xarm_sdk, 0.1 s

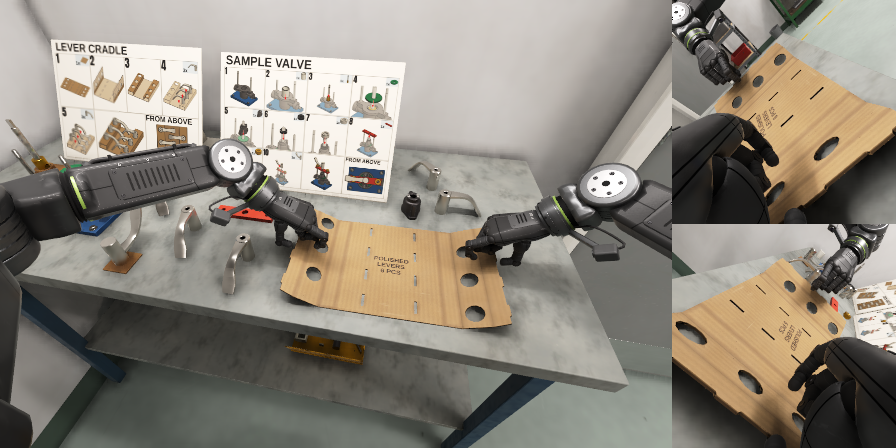R 536 -181 915, -1 12 -99, -2 99 12, 25, tips 12 14 89, 13 67 92, 5 37 63, -8 34 56, -18 33 51. L 505 153 914, 0 -12 -99, -1 99 -12, 25, tips 14 -15 89, 13 -68 91, 5 -37 62, -8 -34 56, -18 -33 50. Base. Camera 136 16 1348, 71 14 -69, 20 -98 0
right.set_servo_cartesian([535.5, -181.3, 914.6, 173.1, -0.3, -178.6])
right.set_gripper_position(263)
right.move_thumb(11.6, 14.4, 89.4)
right.move_index(13.3, 67.1, 91.9)
right.move_middle(5.3, 36.7, 62.6)
right.move_ring(-8.3, 33.8, 55.9)
right.move_little(-18.1, 32.7, 50.5)
left.set_servo_cartesian([504.9, 153.1, 914.2, -173.3, 0.0, -179.3])
left.set_gripper_position(265)
left.move_thumb(13.8, -14.6, 89.4)
left.move_index(13.0, -67.7, 91.2)
left.move_middle(5.2, -36.9, 62.4)
left.move_ring(-8.4, -33.7, 55.7)
left.move_little(-18.2, -32.9, 50.1)
base.move(0.0, 0.0, 0.0)

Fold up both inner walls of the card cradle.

right.set_servo_cartesian([535.1, -197.3, 912.6, 161.9, -0.3, -179.0])
right.set_gripper_position(296)
right.move_thumb(12.6, 11.3, 90.4)
right.move_index(13.2, 67.2, 92.0)
right.move_middle(5.5, 36.8, 62.8)
right.move_ring(-7.6, 33.8, 55.5)
right.move_little(-17.9, 32.7, 50.6)
left.set_servo_cartesian([504.2, 169.6, 912.2, -162.1, -0.1, -178.8])
left.set_gripper_position(297)
left.move_thumb(13.5, -11.5, 90.4)
left.move_index(12.7, -67.6, 91.2)
left.move_middle(5.2, -36.9, 62.5)
left.move_ring(-8.5, -33.8, 55.1)
left.move_little(-18.0, -32.9, 50.1)
base.move(0.0, -0.1, 0.0)
